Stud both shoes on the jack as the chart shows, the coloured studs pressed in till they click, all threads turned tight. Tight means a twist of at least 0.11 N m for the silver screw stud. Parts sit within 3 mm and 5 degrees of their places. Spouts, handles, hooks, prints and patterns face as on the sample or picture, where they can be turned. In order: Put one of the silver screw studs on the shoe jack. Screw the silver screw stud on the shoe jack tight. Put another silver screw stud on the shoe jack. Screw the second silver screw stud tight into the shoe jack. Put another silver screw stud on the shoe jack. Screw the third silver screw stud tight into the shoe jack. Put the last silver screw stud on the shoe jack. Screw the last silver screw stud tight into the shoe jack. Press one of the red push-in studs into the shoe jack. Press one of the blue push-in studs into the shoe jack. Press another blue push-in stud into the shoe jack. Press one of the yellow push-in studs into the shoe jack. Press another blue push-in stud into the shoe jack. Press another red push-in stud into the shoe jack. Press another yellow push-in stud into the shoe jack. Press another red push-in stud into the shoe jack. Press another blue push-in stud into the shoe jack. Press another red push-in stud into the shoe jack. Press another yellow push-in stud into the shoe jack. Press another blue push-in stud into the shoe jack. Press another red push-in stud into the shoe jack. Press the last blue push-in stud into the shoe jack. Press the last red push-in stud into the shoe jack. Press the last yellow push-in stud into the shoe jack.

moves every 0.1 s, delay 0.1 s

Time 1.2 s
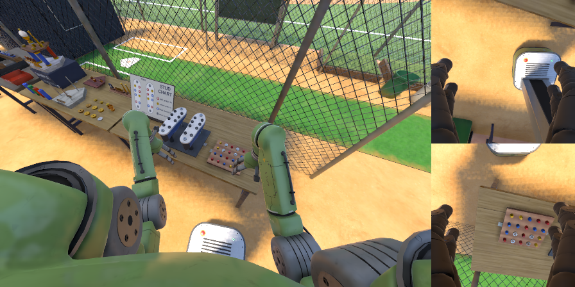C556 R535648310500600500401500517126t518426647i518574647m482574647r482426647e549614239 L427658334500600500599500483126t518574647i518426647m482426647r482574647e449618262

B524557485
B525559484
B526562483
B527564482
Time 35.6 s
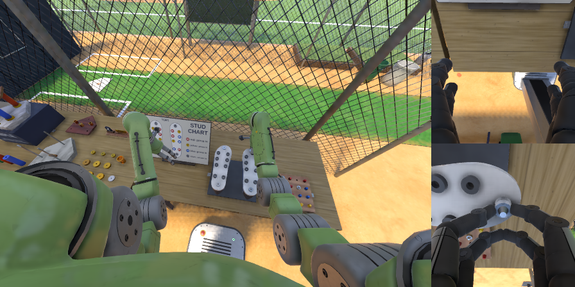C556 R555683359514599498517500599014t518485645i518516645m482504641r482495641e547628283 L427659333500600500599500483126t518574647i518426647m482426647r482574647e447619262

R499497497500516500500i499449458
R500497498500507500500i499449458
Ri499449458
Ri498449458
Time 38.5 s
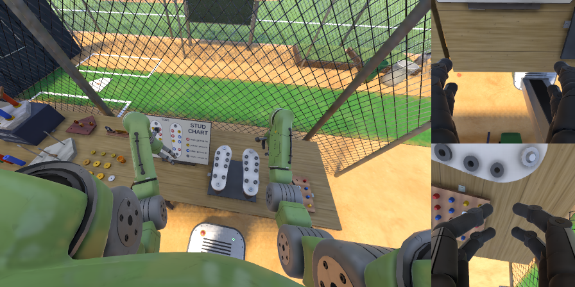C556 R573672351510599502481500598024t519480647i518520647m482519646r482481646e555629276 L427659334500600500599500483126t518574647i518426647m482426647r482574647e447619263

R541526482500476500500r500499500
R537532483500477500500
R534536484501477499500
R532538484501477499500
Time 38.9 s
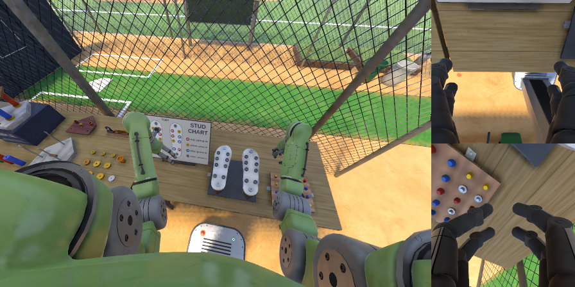C556 R591682344508600505448500586024t519480647i518520647m482520646r482480646e561633269 L427659334500600500599500483126t518574647i518426647m482426647r482574647e447619263

R530538484501477499500
R527539486502477499500
R521540489502477499500
R513537493502477498500
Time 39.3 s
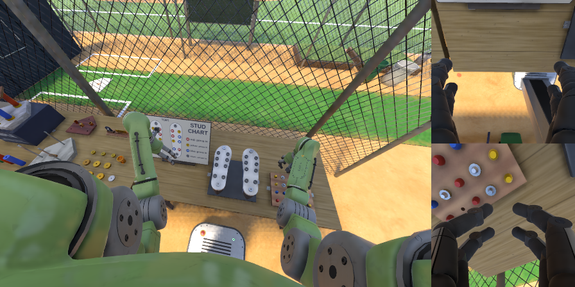C556 R605702338505599510420499560024t519480647i518520647m482520646r482480646e565637263 L427659334500600500599500483126t518574647i518426647m482426647r482574647e447619263

R505530497502477498500
R500521499501481498500
R499509499501490498500
R499501499501497499500
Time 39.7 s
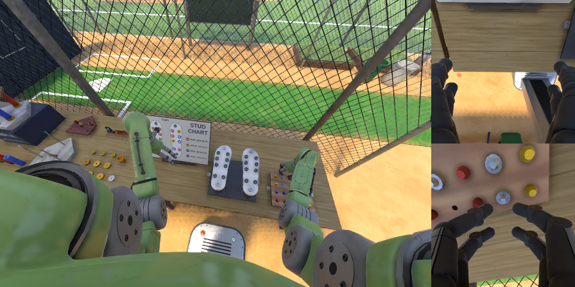C556 R607713337504599512406499535024t519480647i518520647m482520646r482480646e566638263 L427659334500600500599500483126t518574647i518426647m482426647r482574647e447619263

hold
hold
hold
hold
R499501500
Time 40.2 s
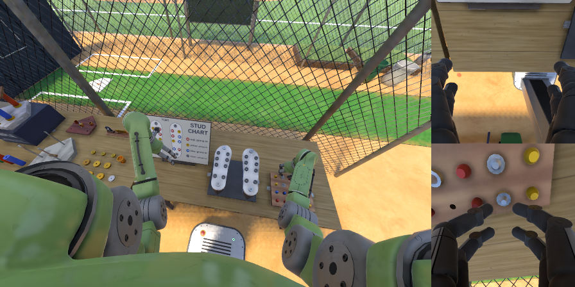C556 R607713337505599513405500532024t519480647i518520647m482520646r482480646e566638262 L427659334500600500599500483126t518574647i518426647m482426647r482574647e447619263

hold
R499500500
hold
hold
R500508499e501506501
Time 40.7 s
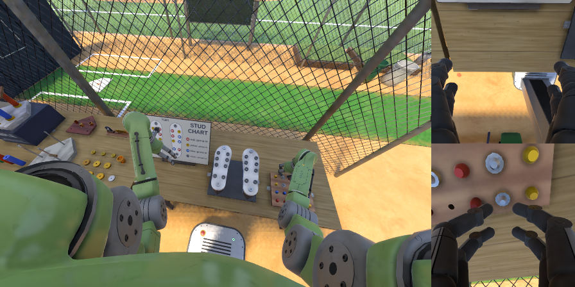C556 R607714337505599513405500533024t519480647i518520647m482520646r482480646e566638263 L427659334500600500599500483126t518574647i518426647m482426647r482574647e447619263

R500516499
R500517499
R500512500
R499508499
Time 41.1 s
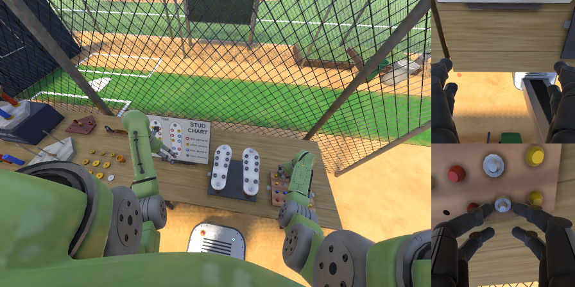C556 R607717337505599513405500532024t519480647i518520647m482520646r482480646e566638263 L427658334500600500598500483126t518574647i518426647m482426647r482574647e447618263

hold
hold
Rt500503500i500497500m500498500r500502500
Rt500505500i500496500m500496500r500505500
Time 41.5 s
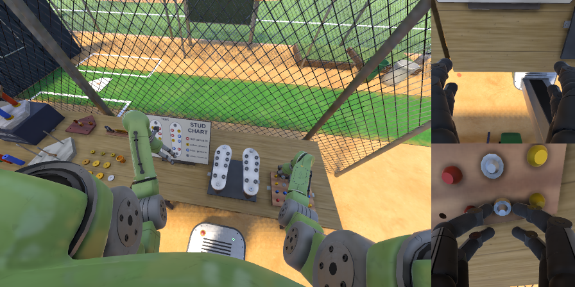C556 R607719337504599513405500533023t519480647i518520647m482520646r482480646e567638264 L427658334500600500599500483126t518574647i518426647m482426647r482574647e447618263

hold
Rt500503499i500495499m500497499r500504499
R500500498i500494498m500497499
R500497498t500504499i500492498m500496499r500504499
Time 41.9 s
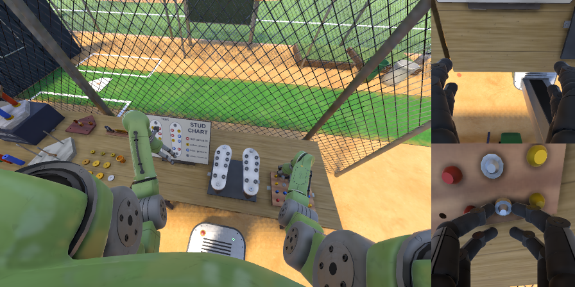C556 R607719337504599513405500533019t519483647i518518647m482515645r482485646e567638264 L427658334500600500599500483126t518574647i518426647m482426647r482574647e447618263

R500493499i500493498
R500490500t500505499
R499491499
R498495495
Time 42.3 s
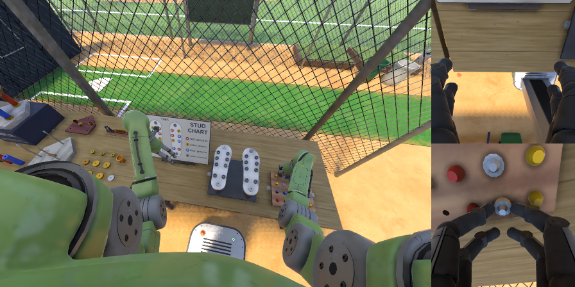C556 R607716337505599513405500533018t519483647i518517647m482512645r482488645e566639263 L427658334500600500599500483126t518574647i518426647m482426647r482574647e447618263

R498500493
R499504495
R500507498
R500507499
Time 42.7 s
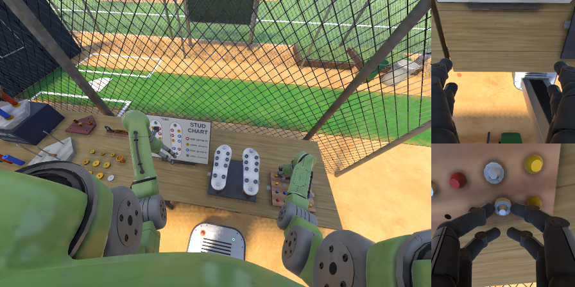C556 R606717335505599513405500533018t519483647i518517647m482512645r482488645e565639261 L427658334500600500599500483126t518574647i518426647m482426647r482574647e447618263

R500506499
R499502499
R499499499
hold
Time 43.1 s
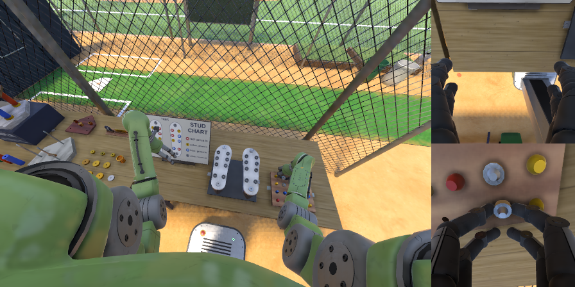C556 R606719335505599513405500533018t519483647i518517647m482512645r482488645e566639262 L427658334500600500599500483126t518574647i518426647m482426647r482574647e447618263

R500498499
hold
hold
R500491500t500506497i500493498m500498499r500501499
